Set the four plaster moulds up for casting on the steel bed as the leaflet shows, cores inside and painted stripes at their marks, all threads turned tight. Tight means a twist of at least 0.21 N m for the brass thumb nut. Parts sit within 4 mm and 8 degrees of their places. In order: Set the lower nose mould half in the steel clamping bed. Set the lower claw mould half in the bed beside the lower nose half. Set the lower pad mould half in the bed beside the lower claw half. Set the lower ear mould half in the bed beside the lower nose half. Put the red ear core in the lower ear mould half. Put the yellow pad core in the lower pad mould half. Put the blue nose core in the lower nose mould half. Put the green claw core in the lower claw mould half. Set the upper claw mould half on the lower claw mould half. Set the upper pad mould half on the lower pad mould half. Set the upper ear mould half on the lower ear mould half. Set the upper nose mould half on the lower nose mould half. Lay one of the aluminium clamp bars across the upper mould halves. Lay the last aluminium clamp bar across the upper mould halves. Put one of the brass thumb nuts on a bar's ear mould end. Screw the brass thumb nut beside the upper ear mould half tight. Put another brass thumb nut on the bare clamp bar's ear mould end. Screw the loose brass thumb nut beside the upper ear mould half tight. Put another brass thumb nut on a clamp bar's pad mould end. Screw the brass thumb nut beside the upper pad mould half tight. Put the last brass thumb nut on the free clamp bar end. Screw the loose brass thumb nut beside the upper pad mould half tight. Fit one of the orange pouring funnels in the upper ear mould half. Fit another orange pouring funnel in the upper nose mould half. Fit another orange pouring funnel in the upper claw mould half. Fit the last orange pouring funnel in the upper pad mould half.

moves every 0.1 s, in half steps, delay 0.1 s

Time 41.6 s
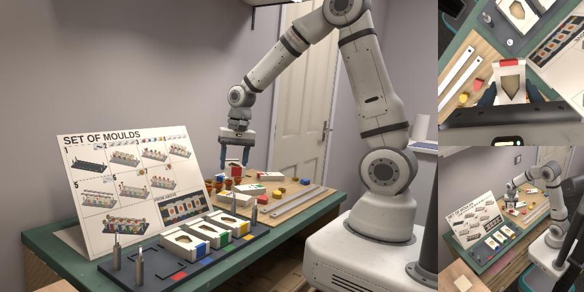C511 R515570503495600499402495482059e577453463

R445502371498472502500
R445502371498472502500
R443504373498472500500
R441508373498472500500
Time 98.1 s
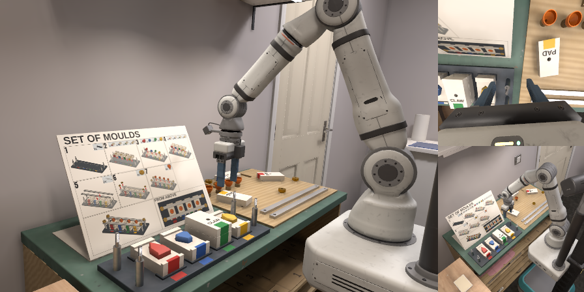C511 R513578495500600499552501586067e571454460

R532554617502490500500
R526556597502492498500
R520554568502494498500
R511542539502496500500
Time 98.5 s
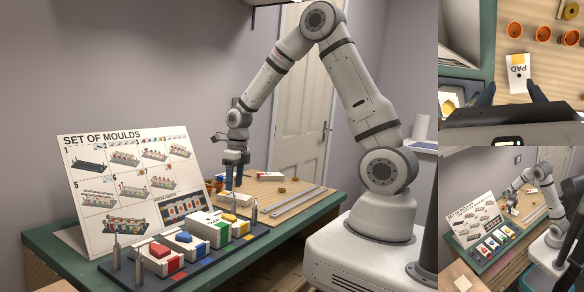C511 R520589517500600499546501589067e566460475

R505526516
R502512504
hold
hold
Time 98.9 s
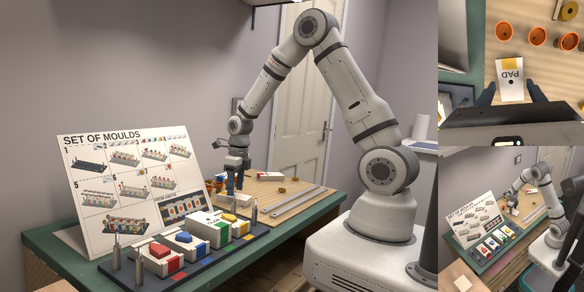C511 R521594520500600500545500589067e564464480

R500500500
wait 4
R500516500
R500532500
R500538500
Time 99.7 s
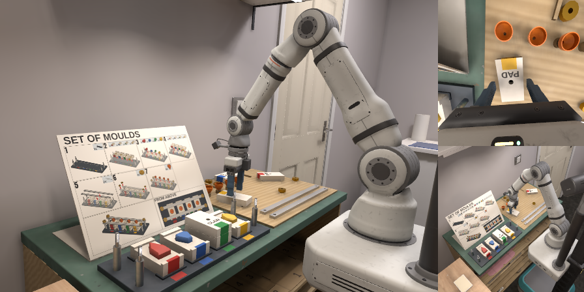C511 R521595520500600500545500589067e563464481

R500532500
R500520500
hold
R500500500
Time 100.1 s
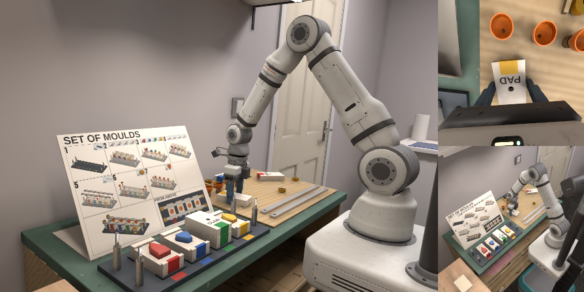C511 R521601521500600500545500589067e560468484

hold
R500500500500500500485
R500500500
hold
hold
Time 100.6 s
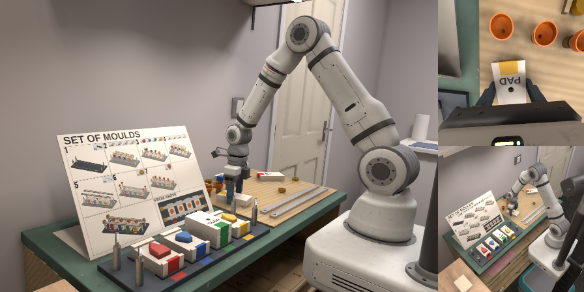C511 R520601521500600500545500589058e560468484

R500496498500498500500
R500476496500492500493
R499452490500484500504
R496430472500458500500
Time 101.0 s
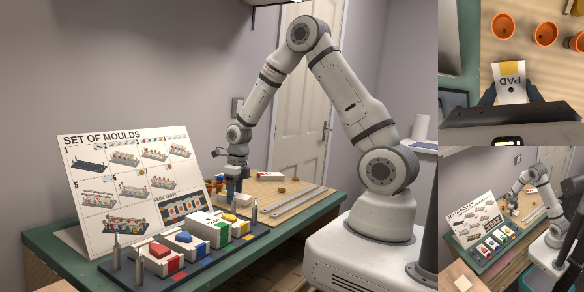C511 R520600520500600500543500590058e560467483

R494422451500432500500
R493426441500416500500
R493438441500412500500
R493450441500412500500
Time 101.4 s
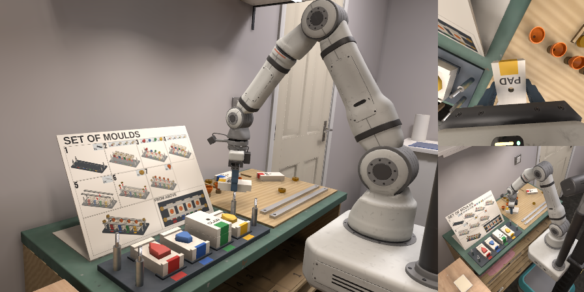C511 R519585512500600500502500600058e568458472

R493454441500412500500
R493460439500412500500
R493464439500412500500
R493470439498412500500
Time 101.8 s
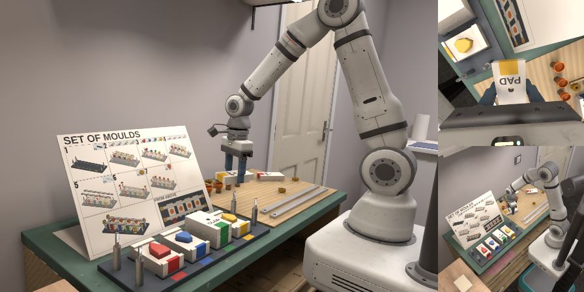C511 R518576499500600500441500581058e574453462

R493474439498412500500
R493478441500412500500
R493484441500412500500
R493490439500412500500
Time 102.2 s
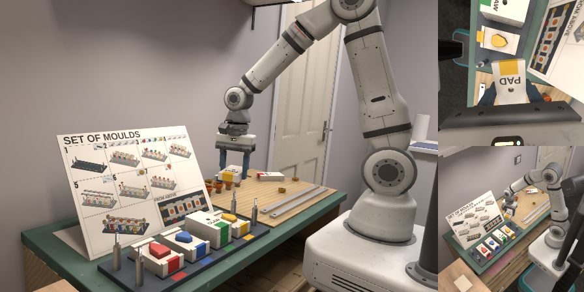C511 R516570487500600500404500529058e578451455

R493498439500412500500
R493510439500412500500
R493524441498412500500
R493550445498418500500
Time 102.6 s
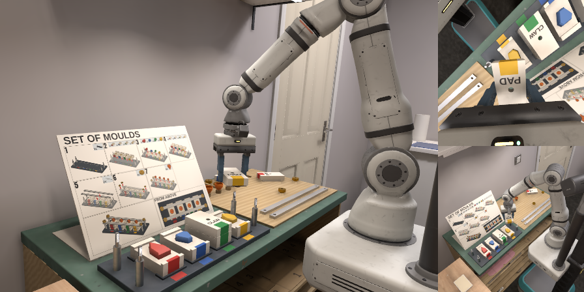C511 R515570474500600501406500466058e579450450

R494570453498430500500
R497574468500454500500
R499562484500478502500
R501540494500492502500
